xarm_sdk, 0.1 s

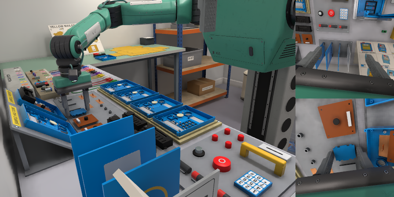R 668 -172 15, 0 0 -100, 99 11 0, 57. L 545 366 293, 0 0 -100, 0 100 0, 110. Camera 755 533 307, -42 -83 -37, -88 47 -5
right.set_servo_cartesian([668.3, -172.1, 14.7, 179.9, 0.1, 96.5])
right.set_gripper_position(440)
left.set_servo_cartesian([545.3, 365.6, 292.7, -180.0, -0.1, -180.0])
left.set_gripper_position(850)

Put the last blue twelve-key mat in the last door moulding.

right.set_servo_cartesian([668.3, -172.1, 14.8, 180.0, 0.2, 97.0])
right.set_gripper_position(309)
left.set_servo_cartesian([545.4, 365.8, 292.6, -180.0, -0.1, -180.0])
